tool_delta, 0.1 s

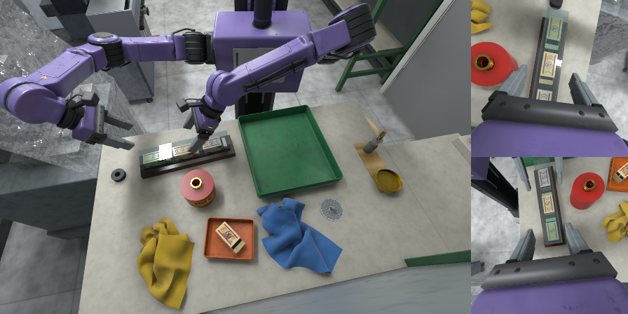R -314 488 355, 57 81 16, 26 0 -96, 60. L -157 564 399, -57 80 -16, -27 0 96, 84. Base. Camera 683, -2 87 50, 100 2 0

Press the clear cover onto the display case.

R500500500500500500500 L499500461500500500500 B500500500
